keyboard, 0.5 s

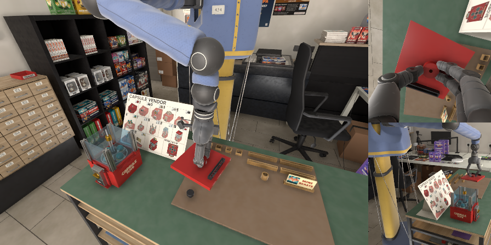R 54 449 445, 0 100 1, 28 -1 96, 26, tips 0 -24 175, 15 25 177, -15 24 177. Base. Camera 650, -1 55 84, 100 2 0

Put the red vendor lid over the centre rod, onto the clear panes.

> a124 r45 w41 q38 x15
